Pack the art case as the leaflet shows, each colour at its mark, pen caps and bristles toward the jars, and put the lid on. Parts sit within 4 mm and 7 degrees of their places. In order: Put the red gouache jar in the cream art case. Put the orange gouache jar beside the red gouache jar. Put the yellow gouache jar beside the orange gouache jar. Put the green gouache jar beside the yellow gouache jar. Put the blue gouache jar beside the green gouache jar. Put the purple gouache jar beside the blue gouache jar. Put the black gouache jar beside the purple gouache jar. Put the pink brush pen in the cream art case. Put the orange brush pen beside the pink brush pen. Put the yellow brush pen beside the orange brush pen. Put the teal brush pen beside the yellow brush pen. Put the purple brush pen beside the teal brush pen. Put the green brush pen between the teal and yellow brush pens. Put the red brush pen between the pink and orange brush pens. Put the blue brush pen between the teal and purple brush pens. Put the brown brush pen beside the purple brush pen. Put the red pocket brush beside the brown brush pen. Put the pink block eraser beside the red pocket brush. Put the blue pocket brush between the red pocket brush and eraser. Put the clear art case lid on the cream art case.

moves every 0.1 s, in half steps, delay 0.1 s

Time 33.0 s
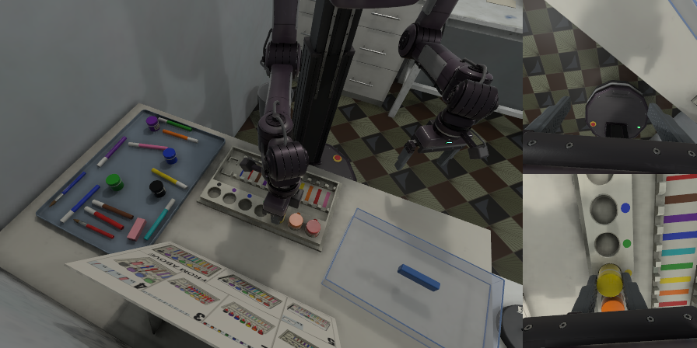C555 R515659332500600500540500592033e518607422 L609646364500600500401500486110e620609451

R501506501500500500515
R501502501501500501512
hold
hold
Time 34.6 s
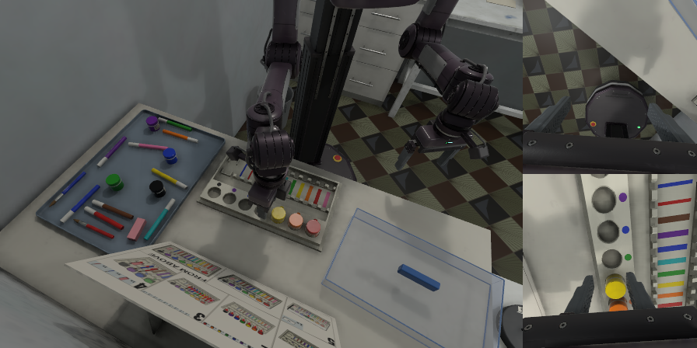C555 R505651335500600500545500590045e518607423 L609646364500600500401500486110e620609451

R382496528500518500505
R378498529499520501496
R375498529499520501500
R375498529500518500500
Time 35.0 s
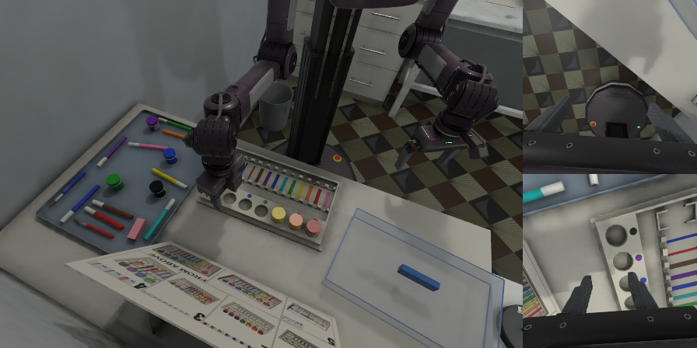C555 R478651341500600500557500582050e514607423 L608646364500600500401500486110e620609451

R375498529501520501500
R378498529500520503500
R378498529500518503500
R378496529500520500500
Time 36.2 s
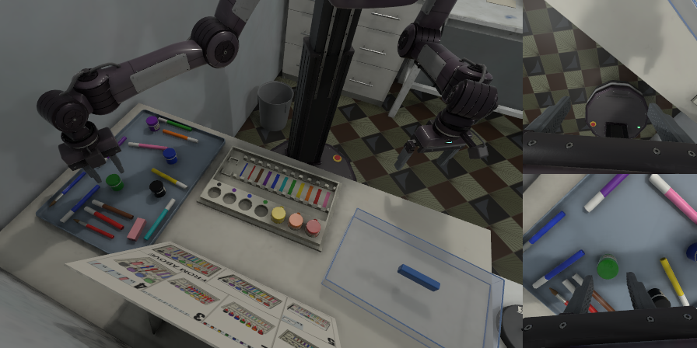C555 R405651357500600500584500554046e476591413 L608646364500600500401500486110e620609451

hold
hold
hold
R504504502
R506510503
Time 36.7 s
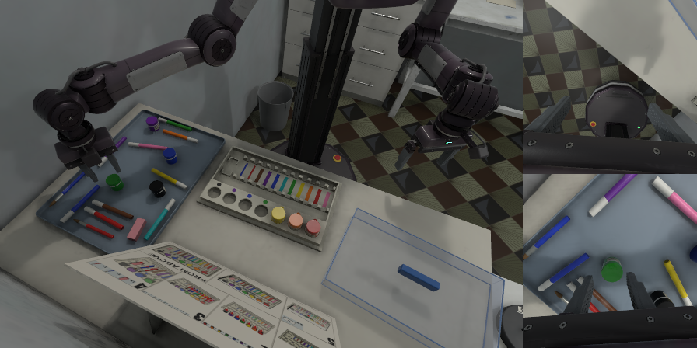C555 R403651357500600500585500553046e474590413 L609646364500600500401500486110e620609451

R507518505
R506526503
R506530503
R503528503500500500500
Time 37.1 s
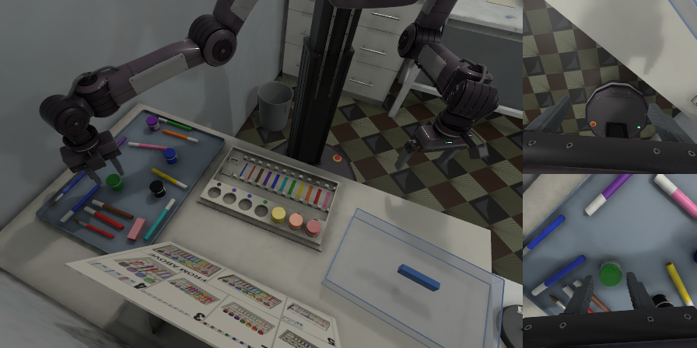C555 R404655357500600500585500553046e474590414 L608646364500600500401500486110e620609451

R501522501
R501512501500500500460
R503504503500500500460
R503498503500500500460
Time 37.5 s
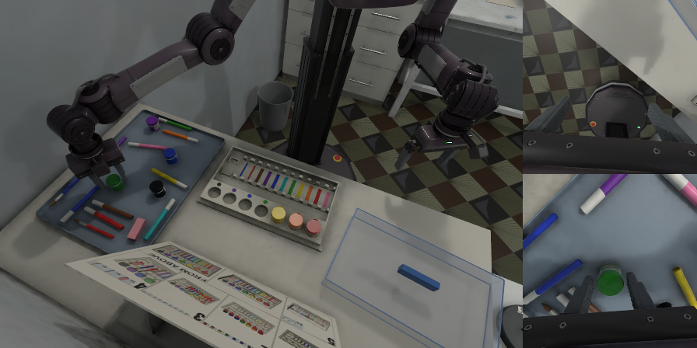C555 R404661357500600500585500553046e473589413 L608646364500600500401500486110e620609451

hold
hold
R503498503500500500465
hold
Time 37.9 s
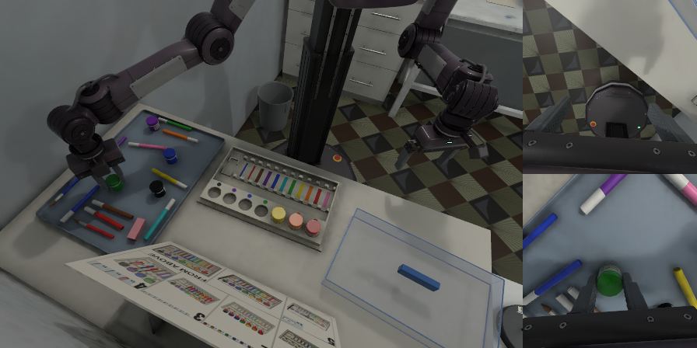C555 R404661357500600500585500553034e473589413 L609646364500600500401500486110e620609451

R503490503
R503482503
R503468503
R507456502
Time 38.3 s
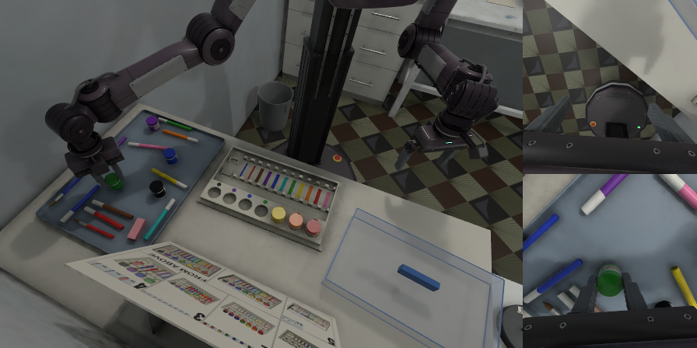C555 R404659357500600501585500553034e473589413 L608646364500600500401500486110e620609451

R520450498499498501500
R539454495500494500500
R566466489500488500500
R590480484499484499500
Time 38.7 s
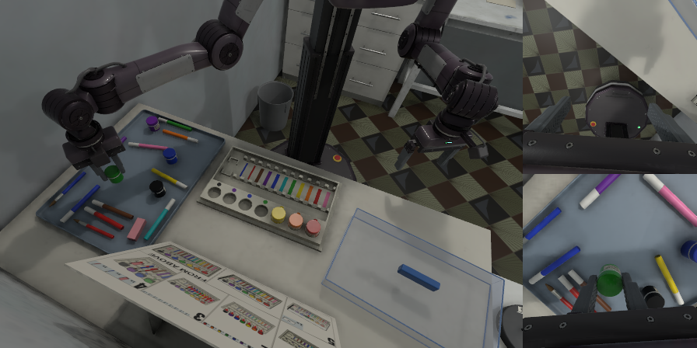C555 R410649356499600500583501556034e478593414 L608646364500600500401500486110e620609451

R611490480500480497500
R624496480501478499500
R630500477500478500500
R630500477500478500500
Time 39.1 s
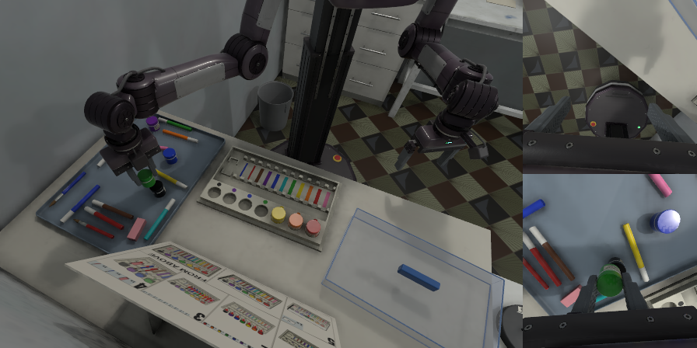C555 R435647351499600500573500568034e494601416 L609646364500600500401500486110e620609451

R629498476501478499500
R629498476500478497500
R630500477499478499500
R630500477500478500500
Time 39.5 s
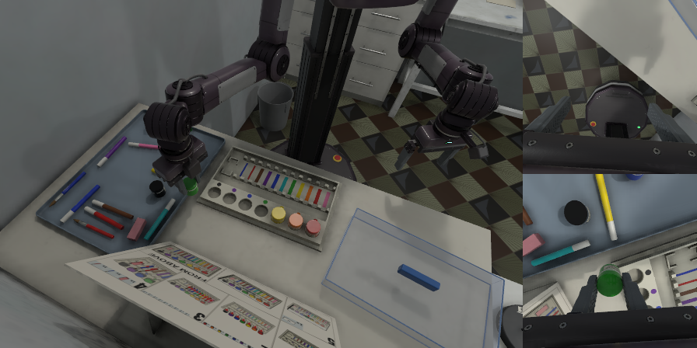C555 R463647345500600500561500579034e508606420 L608646364500600500401500486110e620609451

R629498478500478500500
R626498478499478499500
R613500479500480497500
R596498484501484499500
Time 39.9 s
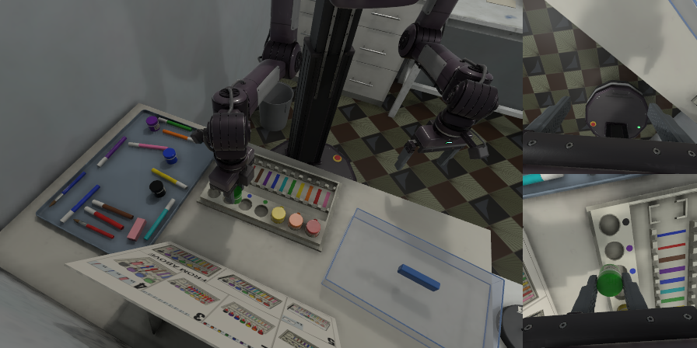C555 R491647340500600500547500588034e517608424 L609646364500600500401500486110e620609451

R569498489500490500500
R543498494499494499500
R520498498499496499500
hold
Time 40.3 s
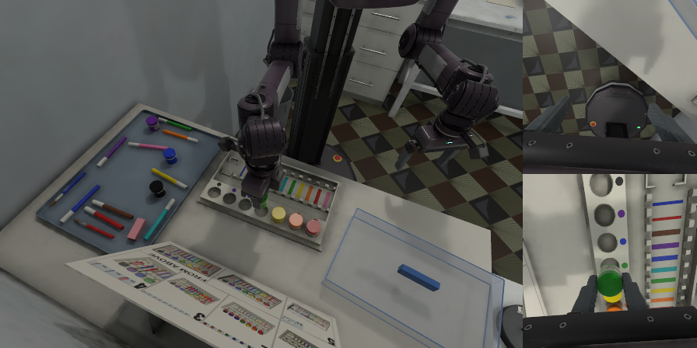C555 R504647337500600500540500592034e520608424 L609646364500600500401500486110e620609451

hold
hold
hold
R501502501
R501510501
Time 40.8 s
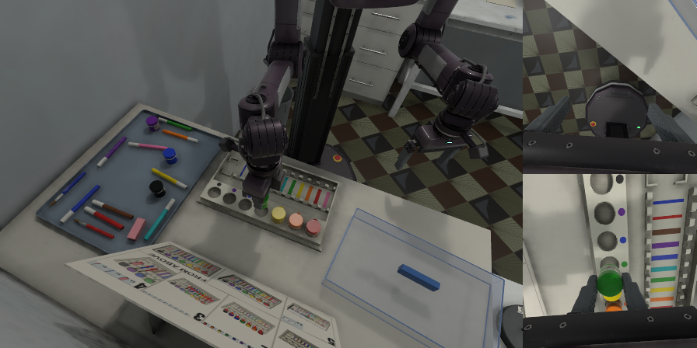C555 R504647337500600500540500592034e520608424 L609646364500600500401500486110e620609451

R501520501
R501528501
R501532501
R501534501
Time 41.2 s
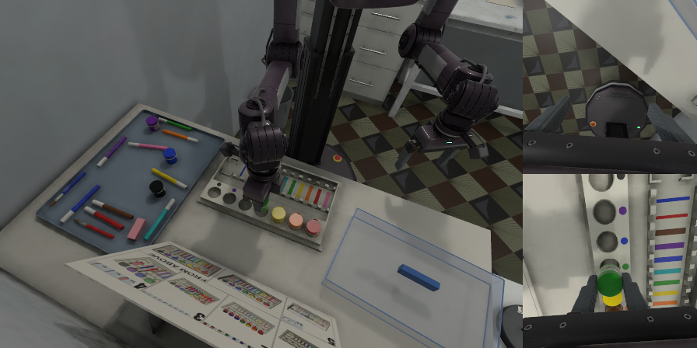C555 R504652337500600500540500592034e519608424 L609646364500600500401500486110e620609451

R500530503
R500524503
R501514501
R503506503500500500515
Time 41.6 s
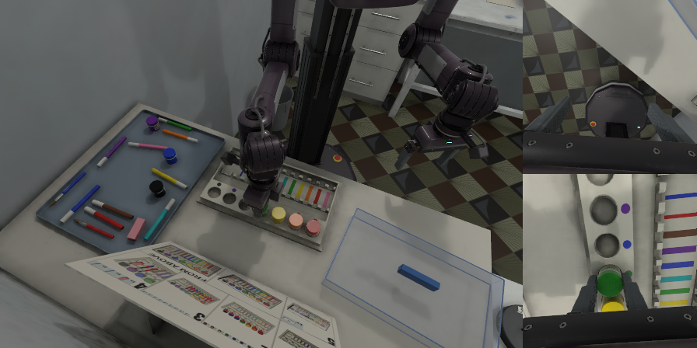C555 R504659337500600500540500592034e517608425 L609646364500600500401500486110e620609451

R503500503500500500511
hold
hold
hold
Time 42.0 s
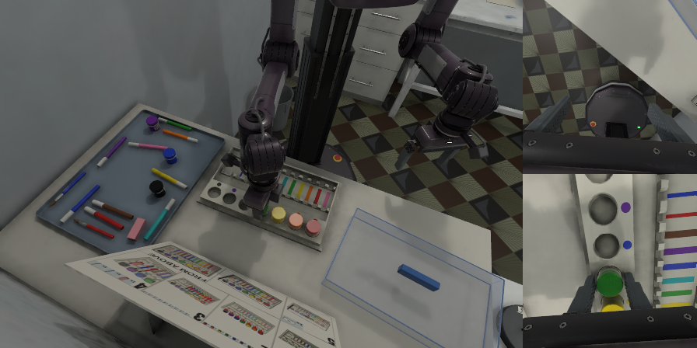C555 R504660337500600500540500592048e516608425 L609646364500600500401500486110e620609451

R501494501
R501488501
R500478503
R498472504
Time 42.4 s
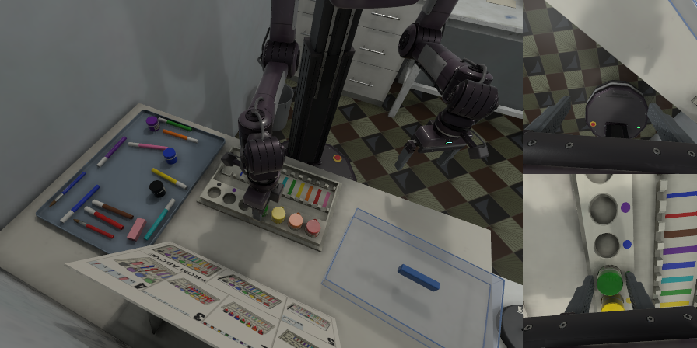C555 R504659337500600500540500592045e517608425 L609646364500600500401500486110e620609451

R491468508500506500500
R478468517500512500500
R456474532500522500500
R435484545500534500505
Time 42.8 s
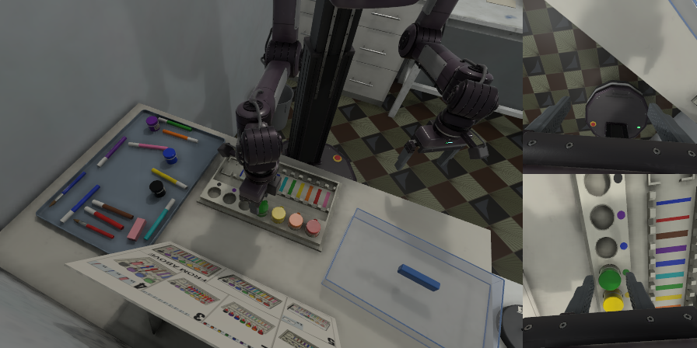C555 R502653339500600500544500590045e519608426 L609646364500600500401500486110e620609451

R416492556500544500500
R403496566500550500500e487506533
R399498567501552501500e486504529
R397498568501552501504e488502519
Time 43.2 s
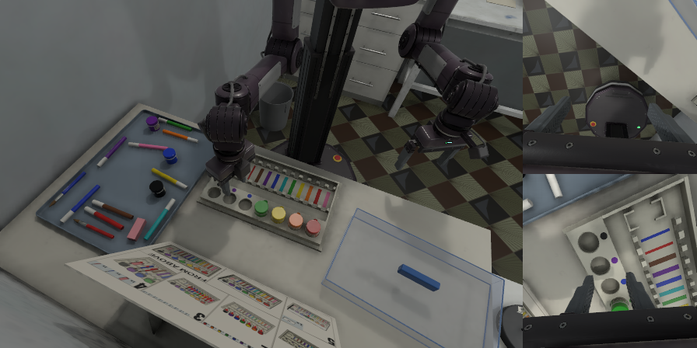C555 R484651351501600500570500571045e518609433 L609646364500600500401500486110e620609451

R399498570501554501497
R397498568501554501500
R399498567499552501500
R403498566499552501500
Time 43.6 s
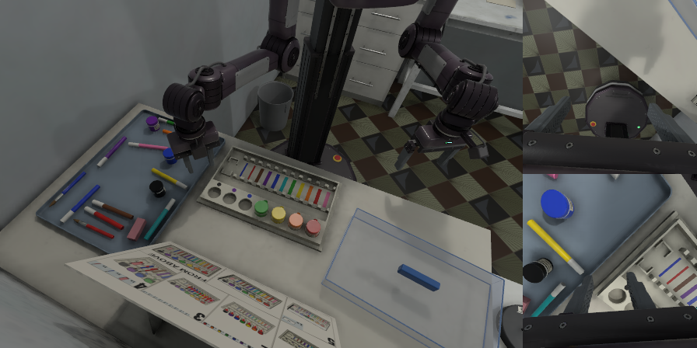C555 R461651366500600500593499537047e516610436 L608646364500600500401500486110e620609451

R413498559501546501500
R428498549501536501500
R453500534501526501500
R473500521500516500500
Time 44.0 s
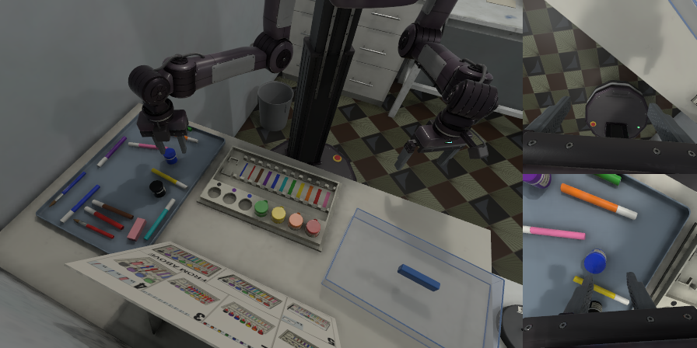C555 R441651378500600500600500504047e511609435 L608646364500600500401500486110e620609451

R488498511
hold
hold
hold
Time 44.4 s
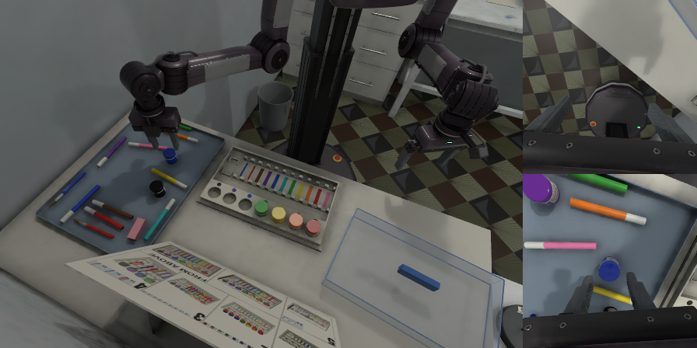C555 R437651381501600500600499496047e509609434 L609646364500600500401500486110e620609451

R501504501
R500510503
R501520504
R503528503
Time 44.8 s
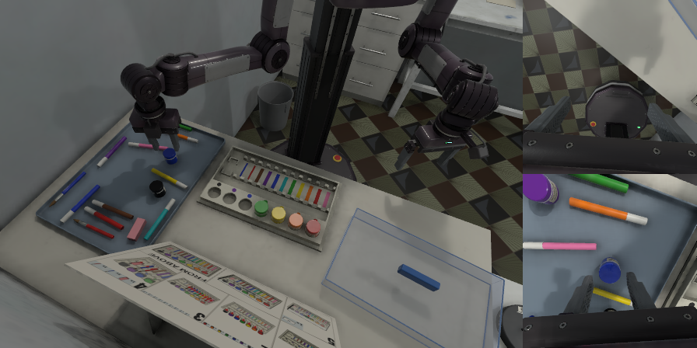C555 R437653381500600500600500497047e509609435 L608646364500600500401500486110e620609451

R501530501
R501528501500500503500
R500522503
R501514504500500500460
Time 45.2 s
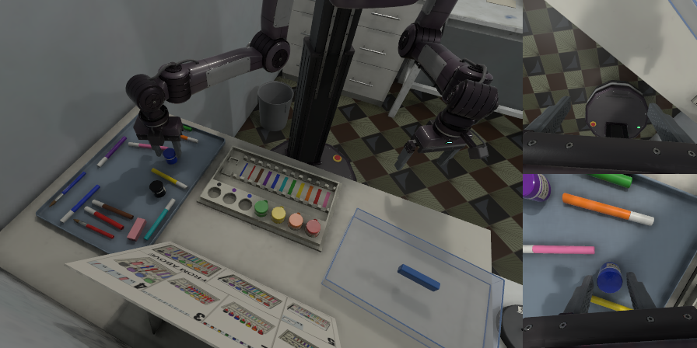C555 R437660381500600500600500497047e509609436 L608646364500600500401500486110e620609451

R501504501500500500460
R501498501500500500460
hold
R501498501499500501460
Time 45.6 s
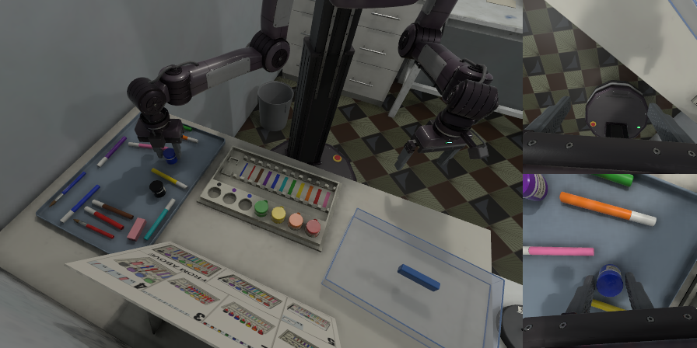C555 R437661381500600501600500496036e509609436 L608646364500600500401500486110e620609451

R501498501499500501490
R503498503500500500490
R501492501500500500490
R501482501
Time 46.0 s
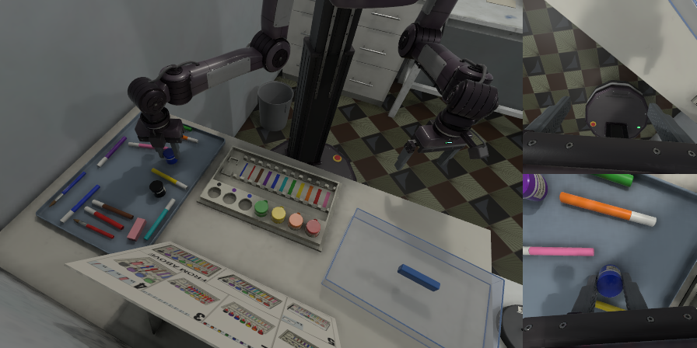C555 R437661381500600500600500497034e509609436 L608646364500600500401500486110e620609451

R501470501
R504460502
R513454494500492500500
R526454484500484500500
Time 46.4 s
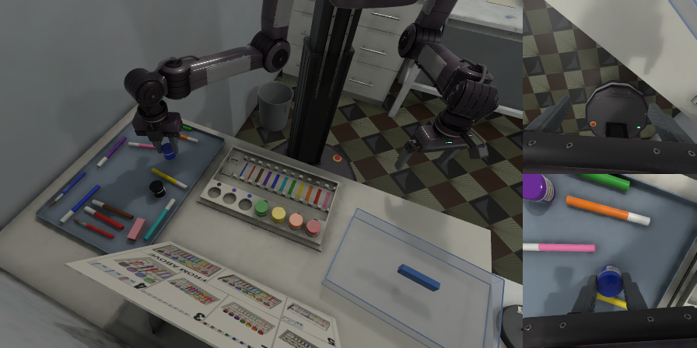C555 R438654381499600500600501497034e510609436 L608646364500600500401500486110e620609451

R548464470500472500500
R569478454501460499500
R588490442501448499500
R598494436499440499500
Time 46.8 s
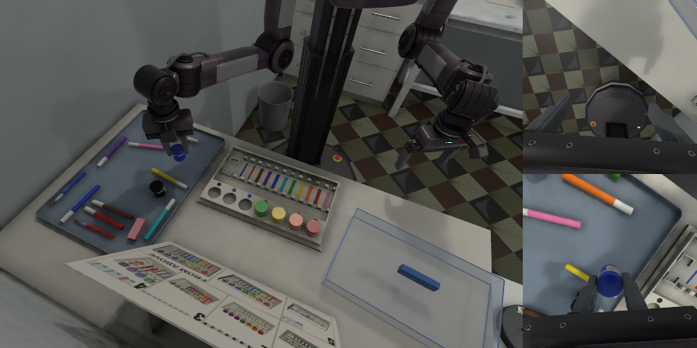C555 R450648372499600501597500522034e512609435 L609646364500600500401500486110e620609451

R603496432499438499500
R604498430499438499500
R604498430499438499500
R601498433499440499500
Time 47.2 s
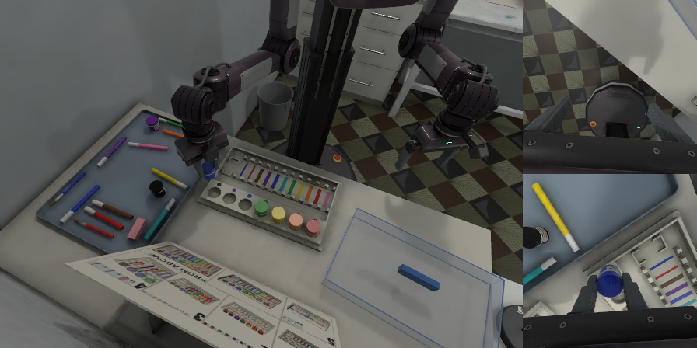C555 R472648357500600501576500565034e517609433 L609646364500600500401500486110e620609451

R591498440499446499500
R575498452499454499500
R553498466500468500500
R534498481500480500500
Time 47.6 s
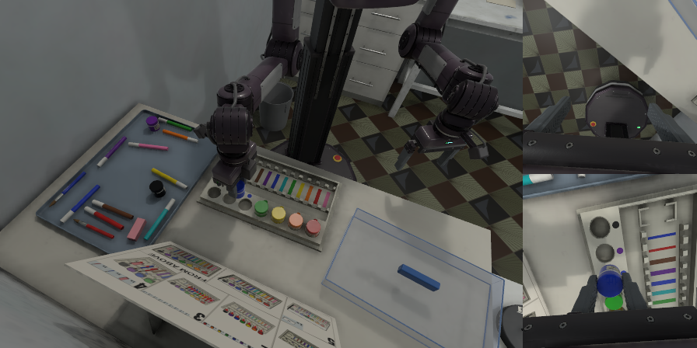C555 R491648344500600500545500589034e519608428 L609646364500600500401500486110e620609451

R516498491
R506498500
hold
hold
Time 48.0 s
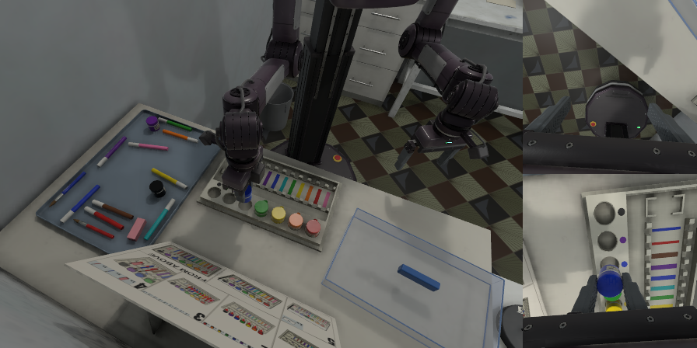C555 R493647342500600500540500592034e519608426 L608646364500600500401500486110e620609451

hold
hold
R501504501
R501510501
R501518501
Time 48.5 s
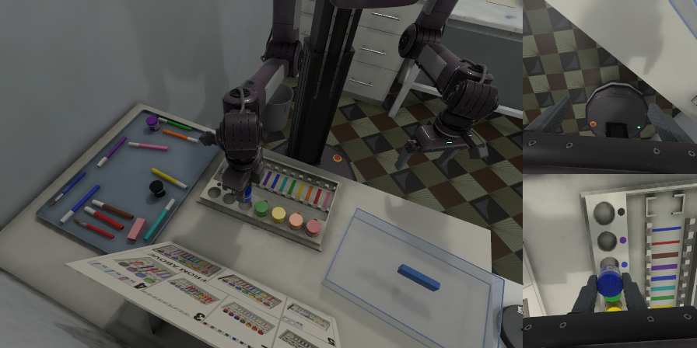C555 R494648342500600500540500592034e519608426 L609646364500600500401500486110e620609451

R500526503499500501500
R500534503
R500536500
R501530501
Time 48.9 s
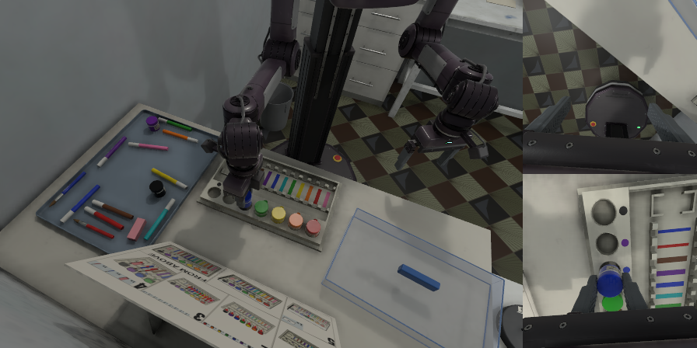C555 R493655342500600500540500592034e517609428 L609646364500600500401500486110e620609451

R501522501
R501514501
R501506501500500500514
R501502501500500500511
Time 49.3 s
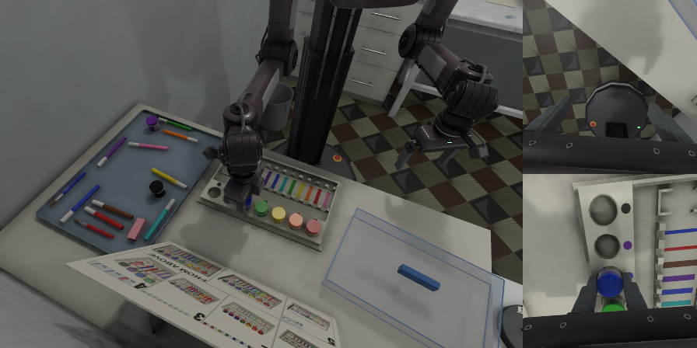C555 R493660342500600500540500592034e515609428 L608646364500600500401500486110e620609451

hold
hold
R500496503
R501492504
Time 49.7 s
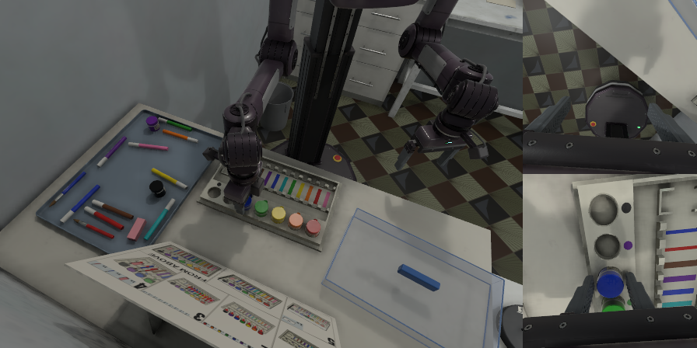C555 R493660341500600500540500592045e515609428 L608646364500600500401500486110e620609451

R503488503
R501480501
R500472503
R492468510500502500500
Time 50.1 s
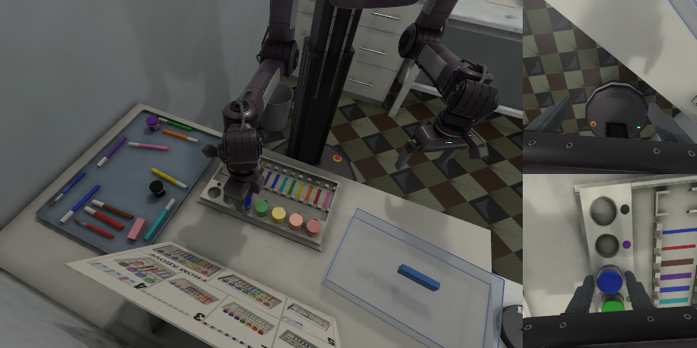C555 R493657342500600500540500592045e516609428 L608646364500600500401500486110e620609451

R482468522500506500500
R464474538500514500500
R446482554500520500505
R428490567500524500500
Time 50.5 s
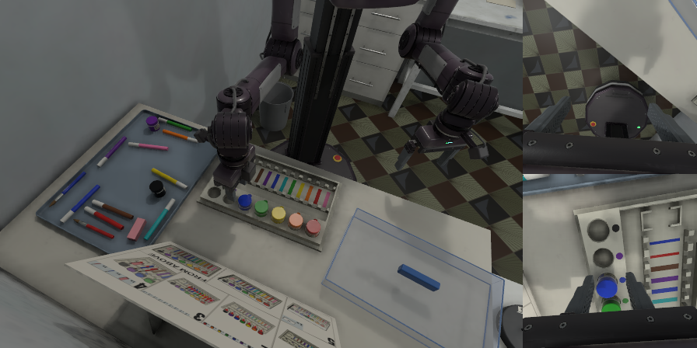C555 R487651348500600500547500588045e518609430 L609646364500600500401500486110e620609451

R414496575500528500500
R407498576500528500500
R404500576500528500497
R405498574501530501500
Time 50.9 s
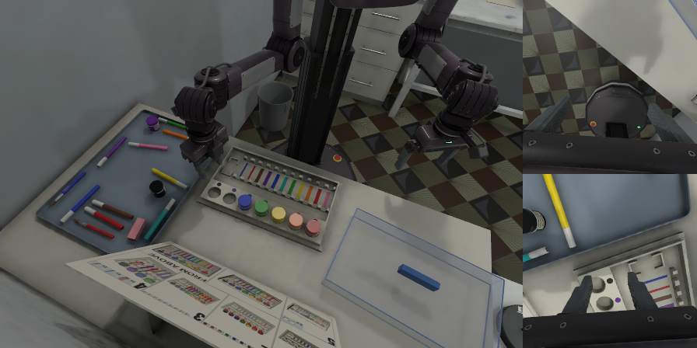C555 R468651364500600500564500577050e520609435 L608646364500600500401500486110e620609451

R408498577501530501500
R412498585500530503500
R416498589499530501500
R420496594500530500500
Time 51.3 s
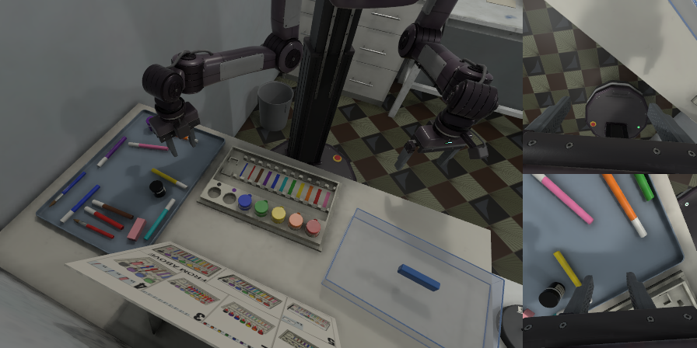C555 R447651382500600500580500560047e518610435 L608646364500600500401500486110e620609451

R423498594501528501500
R420498591501530501500
R420498588501530501500
R430498574501524501500
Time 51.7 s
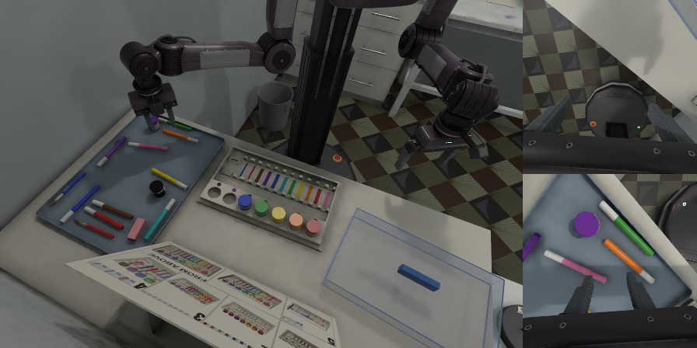C555 R430651402500600500592500540047e513609435 L608646364500600500401500486110e620609451

R442498561501520501500
R460498542500516500500
R476498527500510500500
R489498512
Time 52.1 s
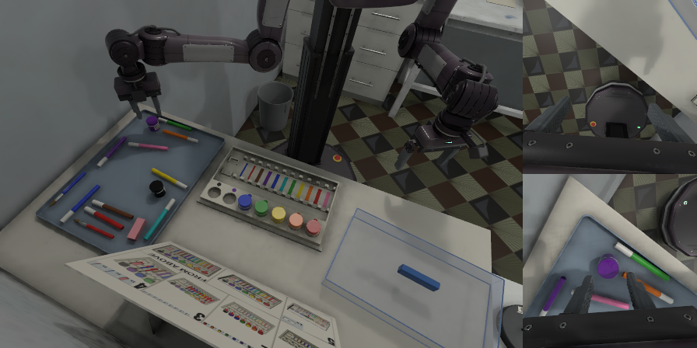C555 R418651413500600500596500526047e505609435 L608646364500600500401500486110e620609450

hold
hold
R503504503
R504510502
R504520502
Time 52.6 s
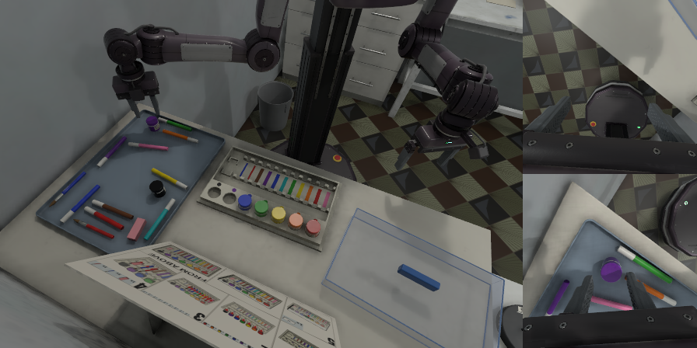C555 R417651414500600500597500526047e504608435 L609646364500600500401500486110e620609450

R503528500
R504532502
R501528501
R501522501
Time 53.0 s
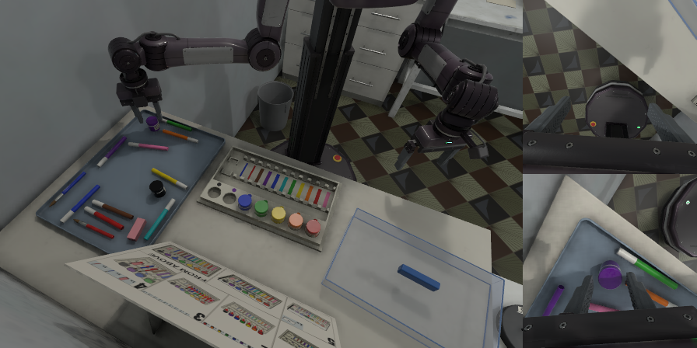C555 R418657414500600500597500526047e504609437 L608646364500600500401500486110e620609450

R501512501501500501460
R503504503500500500460
R503500503499500501460
hold
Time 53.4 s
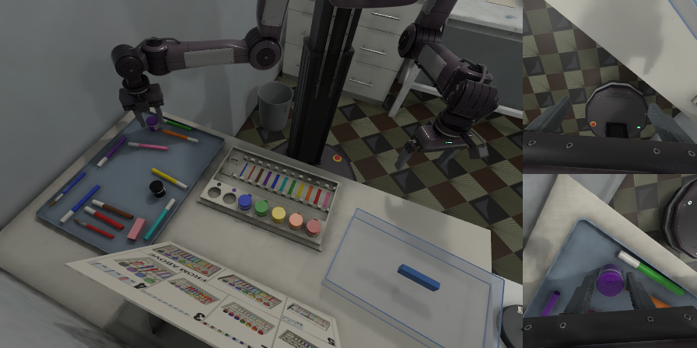C555 R418661414500600500597500526047e504609438 L608646364500600500401500486110e620609450

R501498501500500500500
R501498501500500500466
R501498501500500500500
R501492501
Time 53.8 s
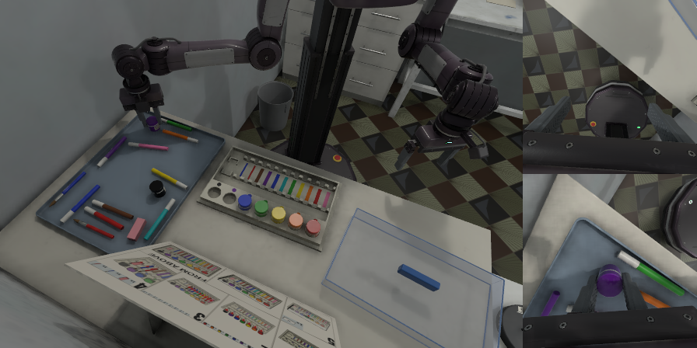C555 R418661414499600500597501526033e505609438 L608646364500600500401500486110e620609450

R501484501
R500470503
R503460500
R510454493500496500500
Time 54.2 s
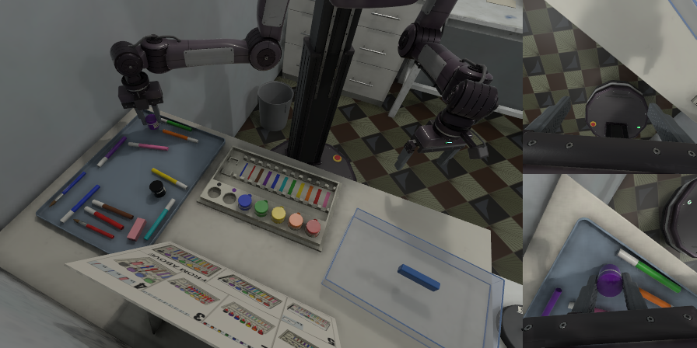C555 R417658414500600500597500526033e505609437 L608646364500600500401500486110e620609450

R522454483500492500500
R540464464500486500500
R555478445500478500500
R569488427500472500500
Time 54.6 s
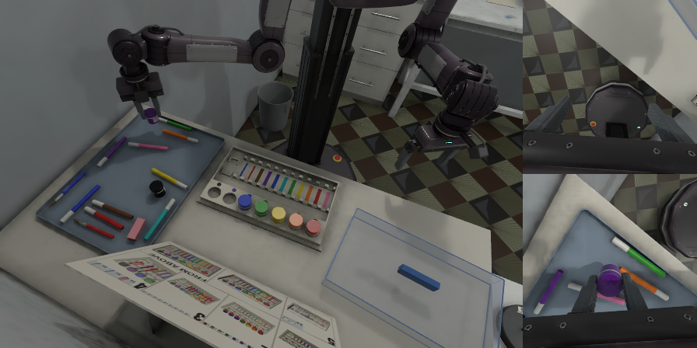C555 R422649409499600500595501532033e508609435 L608646364500600500401500486110e620609450

R581494416499468499500
R584498411499466499500
R583498409499466499500
R583498412499466499500
